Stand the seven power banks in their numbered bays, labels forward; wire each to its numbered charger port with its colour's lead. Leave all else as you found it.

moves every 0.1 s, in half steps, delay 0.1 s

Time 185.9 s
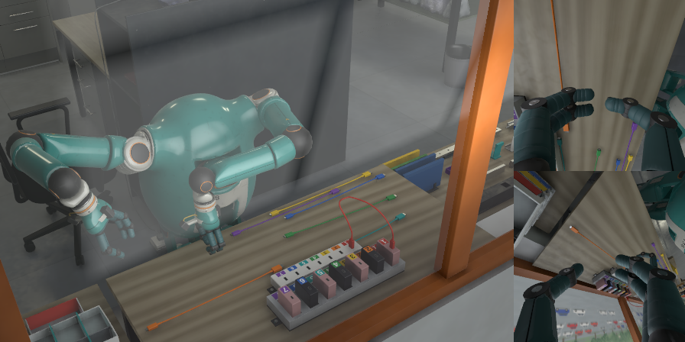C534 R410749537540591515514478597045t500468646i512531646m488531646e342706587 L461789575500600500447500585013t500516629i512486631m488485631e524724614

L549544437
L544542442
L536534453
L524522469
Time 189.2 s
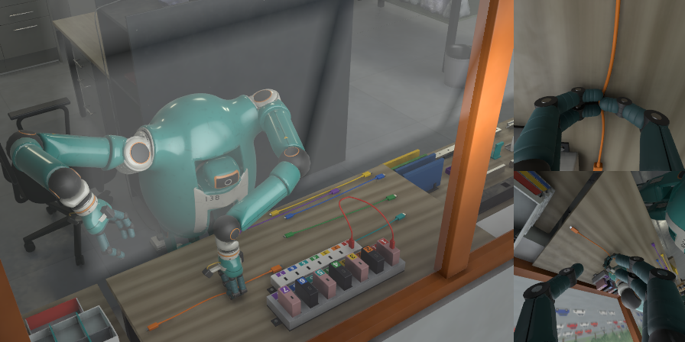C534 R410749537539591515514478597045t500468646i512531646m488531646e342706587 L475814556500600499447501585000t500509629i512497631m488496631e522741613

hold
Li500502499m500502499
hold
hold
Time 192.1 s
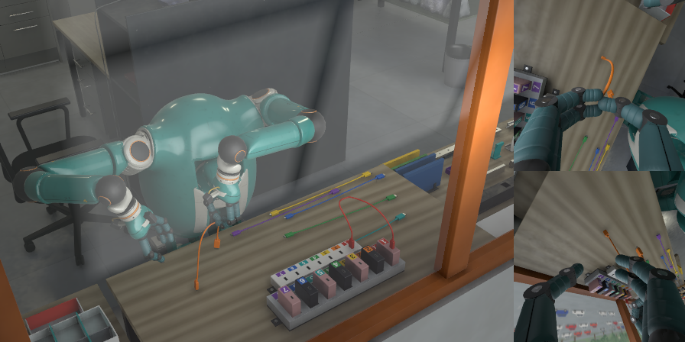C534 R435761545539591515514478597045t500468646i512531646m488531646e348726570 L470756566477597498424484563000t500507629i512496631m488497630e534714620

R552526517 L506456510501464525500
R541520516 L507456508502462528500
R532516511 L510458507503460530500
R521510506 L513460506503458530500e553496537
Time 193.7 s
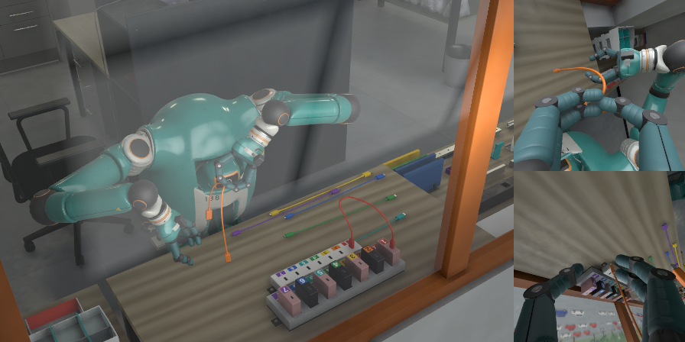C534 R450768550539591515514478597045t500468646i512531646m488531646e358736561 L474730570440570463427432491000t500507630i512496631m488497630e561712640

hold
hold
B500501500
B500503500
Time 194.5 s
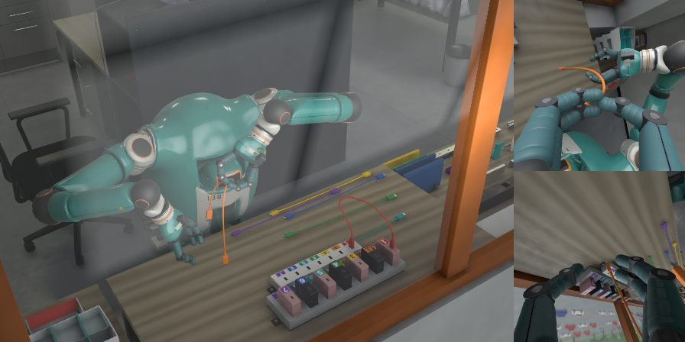C534 R452768552539591515514478597045t500468646i512531646m488531646e361736563 L476730571440571462427433490000t500507630i512496631m488497630e563712642

B499523500
B500526501
R500500500 B500529501
B499532500
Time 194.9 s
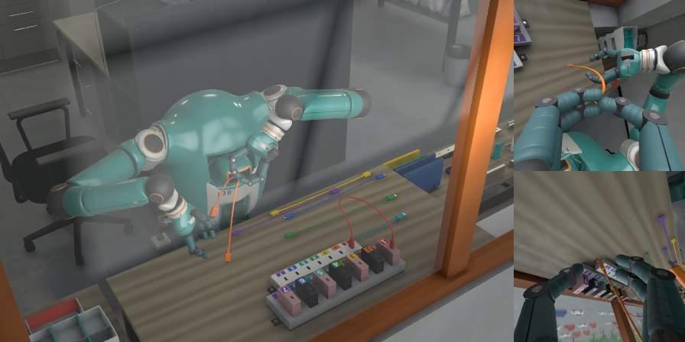C534 R462768558539591515513478597045t500468646i512531646m488531646e372736570 L486730578440571462427433490000t500507630i512496631m488497630e575712649

B499534500
B499535500
B499536501
B499537501
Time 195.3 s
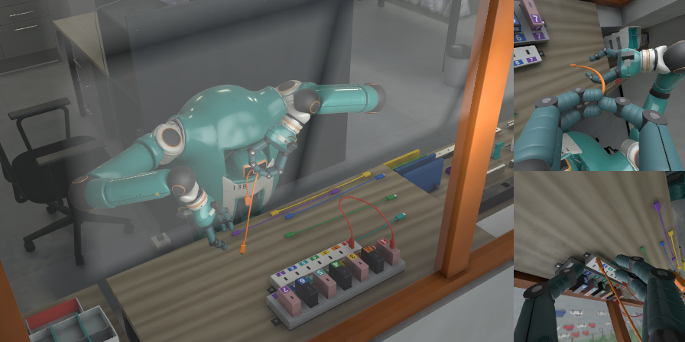C534 R475768567539591515513478597045t500468646i512531646m488531646e385736579 L499730587440571462427433490000t500507630i512496631m488497630e588712658

B499538500
B499537500
B499536501
B499535501
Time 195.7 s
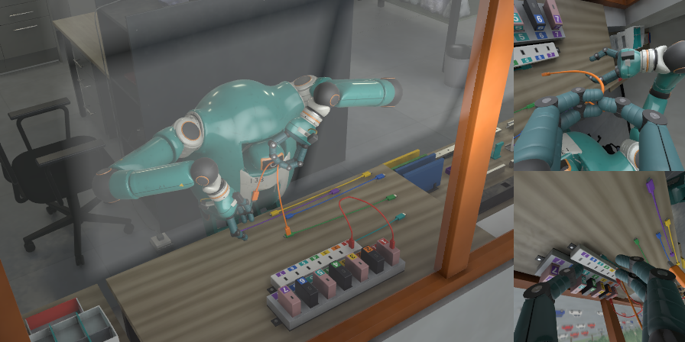C534 R488768575539591515513478597045t500468646i512531646m488531646e395736585 L512730595440571462427433490000t500507630i512496631m488497630e598712665

B499534500
B499532500
B499529500
B499526500
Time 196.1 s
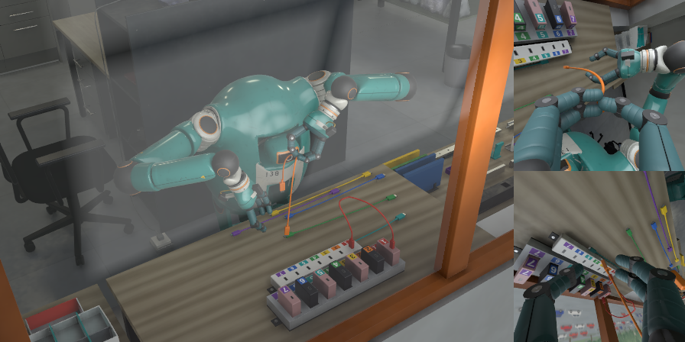C534 R500768583539591515513478597045t500468646i512531646m488531646e408736594 L524730603440571462427433490000t500507630i512496631m488497630e611712674

B500523500
B500519500
B499515501
B499512501
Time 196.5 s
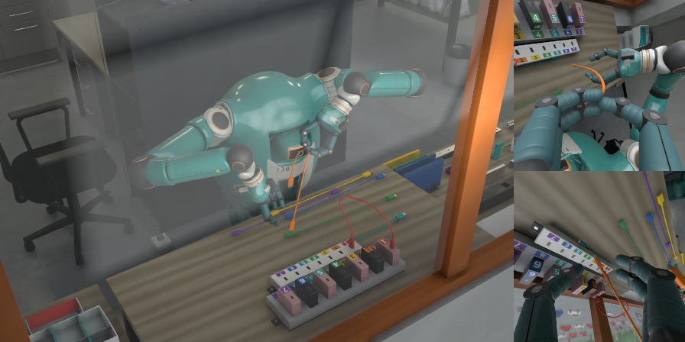C534 R509768589539591515513478597045t500468646i512531646m488531646e417736599 L533730609440571462427433490000t500507630i512496631m488497630e619712679

B500508500
hold
hold
hold
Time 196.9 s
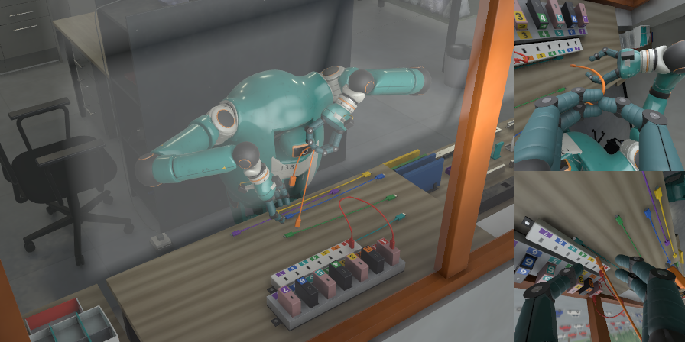C534 R512768591539591515513479597045t500468646i512531646m488531646e420736601 L536730611440570462427433490000t500507630i512496631m488497630e622712681

hold
hold
hold
hold
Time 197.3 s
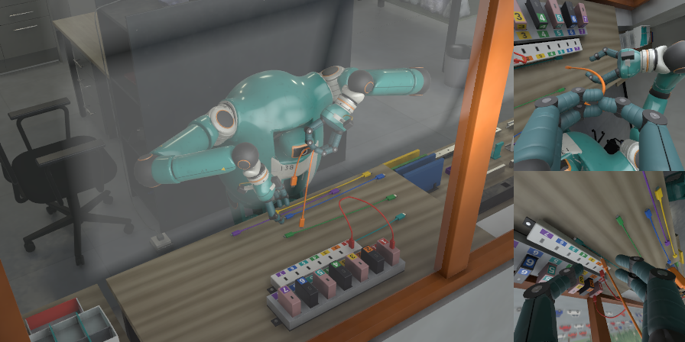C534 R512768591539591515513478597045t500468646i512531646m488531646e420736601 L536730611440571462427433490000t500507630i512496631m488497630e622712681

hold
hold
hold
hold
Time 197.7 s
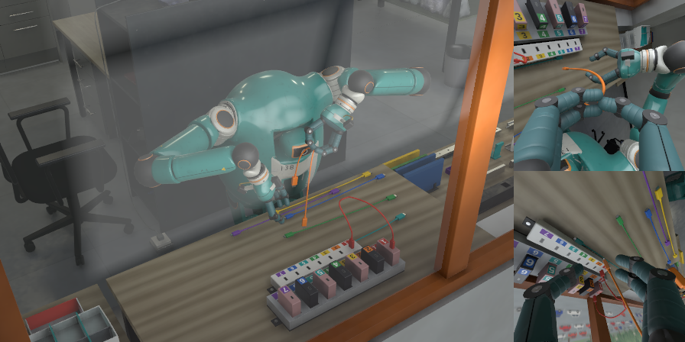C534 R512768591539591515513478597045t500468646i512531646m488531646e420736601 L536730611440571462427433490000t500507630i512496631m488497630e622712681

hold
hold
hold
hold
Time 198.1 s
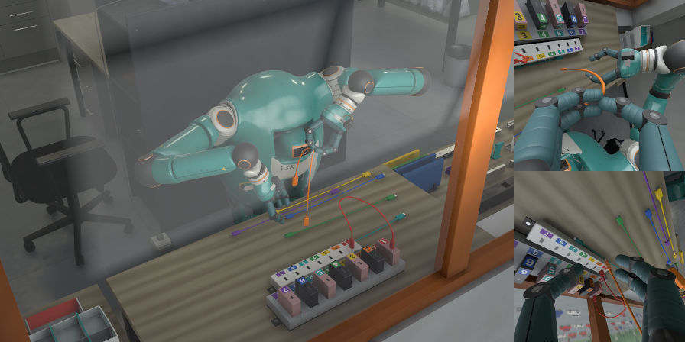C534 R512768591539591515513478597045t500468646i512531646m488531646e420736601 L536730611440571462427433490000t500507630i512496631m488497630e622712681

hold
hold
hold
hold
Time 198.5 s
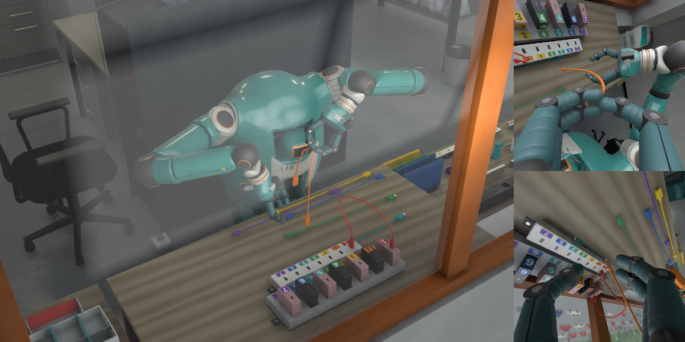C534 R512768591539591515513478597045t500468646i512531646m488531646e420736601 L536730611440571462427433490000t500507630i512496631m488497630e622712681

hold
hold
hold
hold
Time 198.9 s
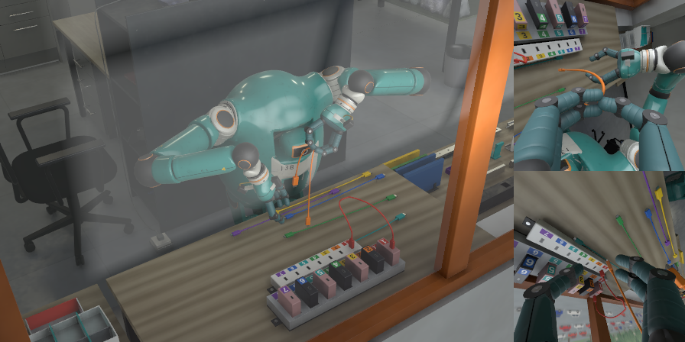C534 R512768591539591515513478597045t500468646i512531646m488531646e420736601 L536730611440571462427433490000t500507630i512496631m488497630e622712681

hold
hold
R502500501
R508506506501502498500
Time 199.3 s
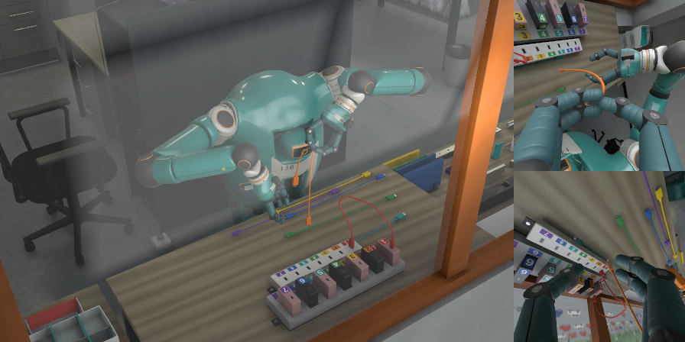C534 R512768591539591515513478597045t500468646i512531646m488531646e420736601 L536730611440571462427433490000t500507630i512496631m488497630e622712681

R519512512502506496500
R535522520502510492500
R547532526503512490500
R555538525504512493500
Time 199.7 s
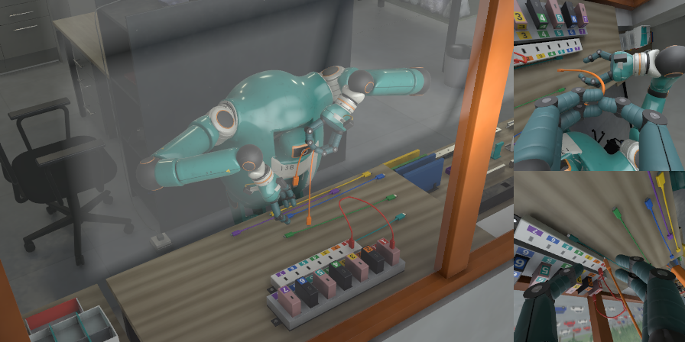C534 R519773595545588514518476595045t500468646i512531646m488531646e422740600 L536730611440571462427433490000t500507630i512496631m488497630e622712681

R556538522502510492500
R550530516
R539524511
R527516505
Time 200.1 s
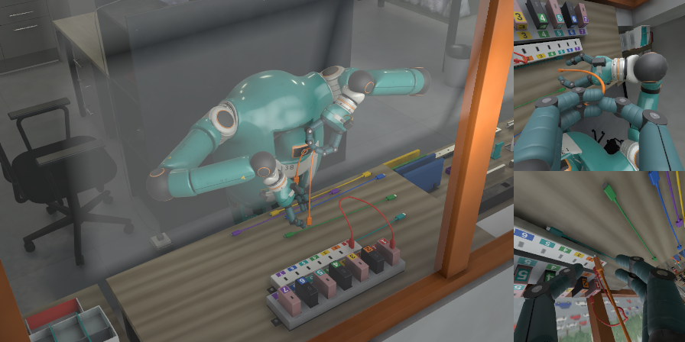C534 R529779599548587512522475594045t500468646i512531646m488531646e428745597 L536730611440571462427433490000t500507630i512496631m488497630e622712681

R517510502
hold
R500502500
hold
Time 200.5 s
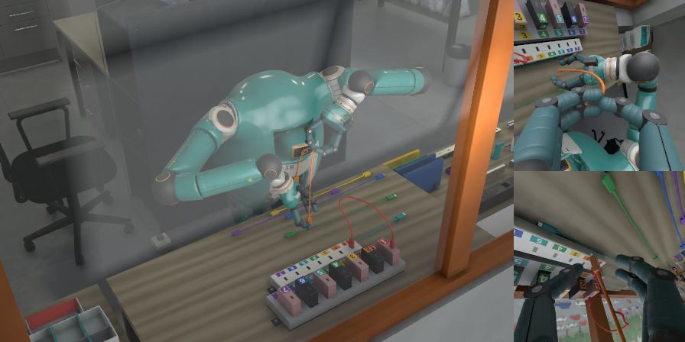C534 R532781599548587512522475594045t500468646i512531646m488531646e432748595 L536730611440571462427433490000t500507630i512496631m488497630e622712681

hold
hold
R503500499502500501500t500509500i500492500m500492500
R504500497t500513500i500488500m500488500
Ri500488500m500488500
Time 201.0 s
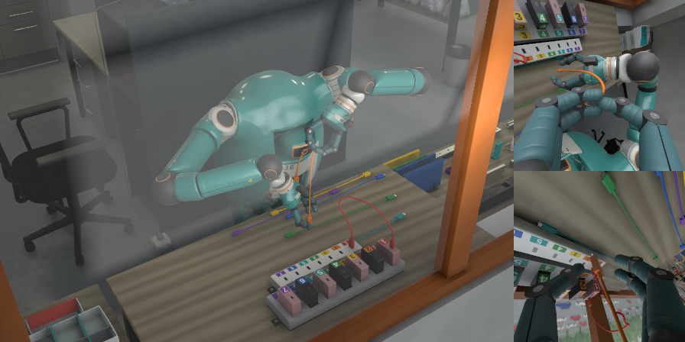C534 R532781599548587513522474594038t500472646i512528647m488527647e432748595 L536730611440571462427433490000t500507630i512496631m488497630e622712681

R503500499500502500500t500511497i500492498m500492498
R503500499t500503500i500498500m500498500
Rt500505500i500496500m500496500
hold
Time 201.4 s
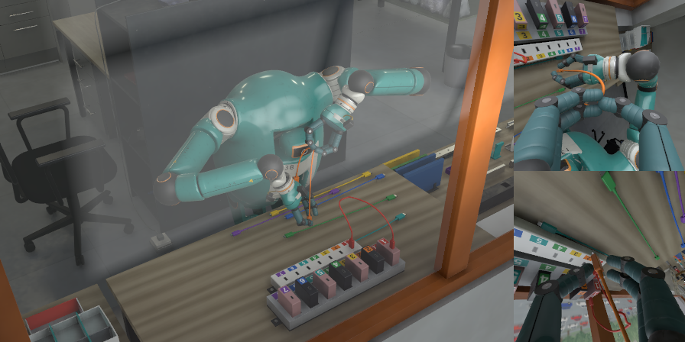C534 R533781599548587513523474594018t500483645i512518646m488518646e432748595 L536730611440571462427433490000t500507630i512496631m488497630e622712681

Rt500504500i500496500m500496500
Rt500505500i500496500m500496500
Ri500496500m500496500
Rt500504500i500496500m500496500
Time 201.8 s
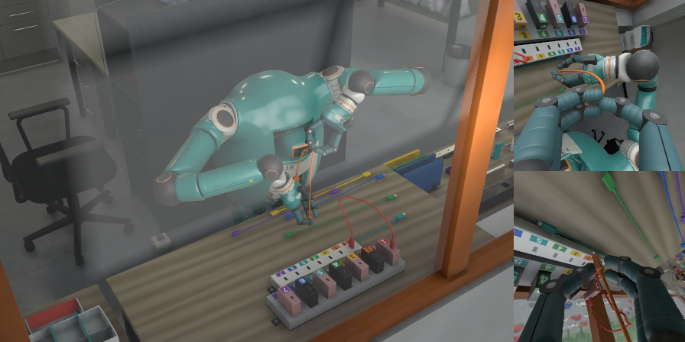C534 R533781599548587513523474594009t500488645i512514646m488514646e432748595 L536730611440571462427433490000t500507630i512496631m488497630e622712681

Rt500505500i500496500m500496500
Ri500496500m500496500
Rt500499500i500501500m500496500
Rm500496501
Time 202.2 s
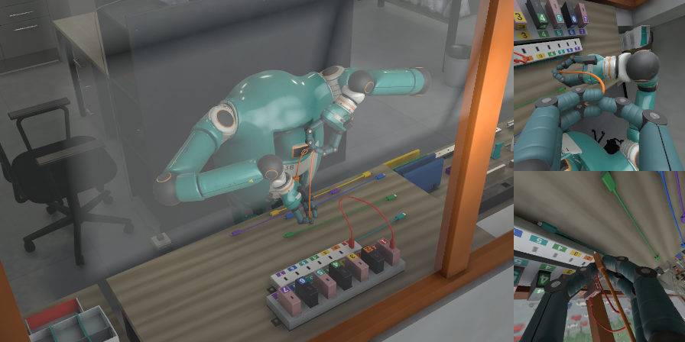C534 R533781599548587513523474594002t500492646i512512647m488509646e432748595 L536730611440571462427433490000t500507630i512496631m488497630e622712681

Rm500496500
Rt500509497i500493498m500495498
Rt500524487i500481492m500485491
Rt500534476i500471485m500476484
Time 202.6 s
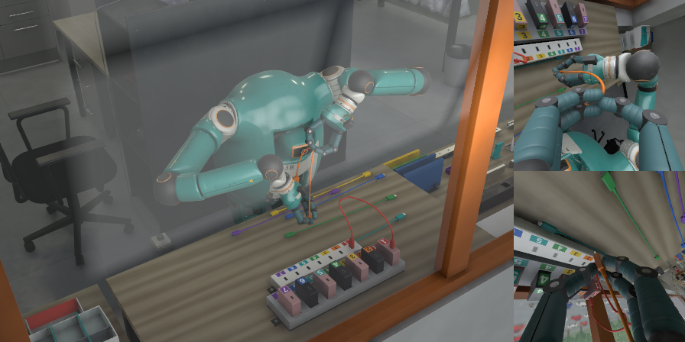C534 R533781599548587513523474594000t500494644i512512646m488503645e432748595 L536730611440571462427433490000t500507630i512496631m488497630e622712681

Rt500535472i500468481m500475483
Rt500533474m500478485
Rm500480487
Rt500531476
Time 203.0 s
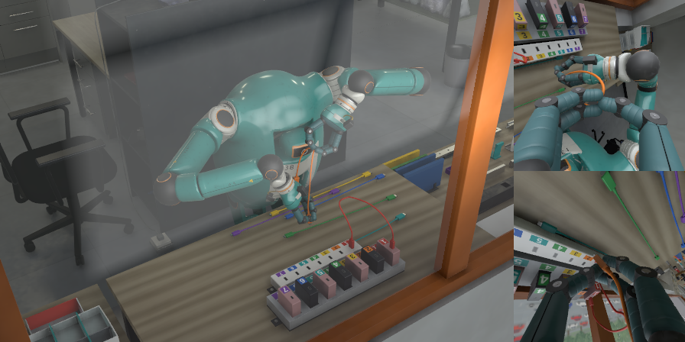C534 R533781599548587513523474594000t500498642i512512647m488498642e432748595 L536730611440571462427433490000t500507630i512496631m488497630e622712681

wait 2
R502500496503502499500 L504500497
R504500488503508499500 L508500493500498500500
R508500479504516500500 L517502484500494500500
R513498473505524498500 L525504477500492500500
R518498464508532497500 L535504471500490500500
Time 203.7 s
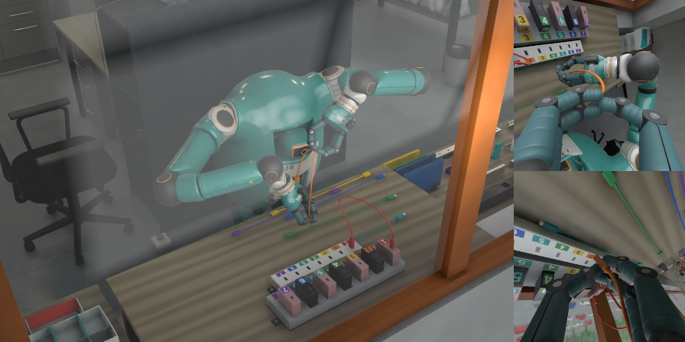C534 R534781596549586511528472592000t500498642i512512647m488498642e433748595 L538730609441571461427433489000t500507630i512496631m488497630e622712681

R523498454510540498500 L542504465500486500500
R527498446511544496500 L547506459500484500500
R529498443512548495500 L552506454500484500500
R527496442511550496500 L552506454500484500500
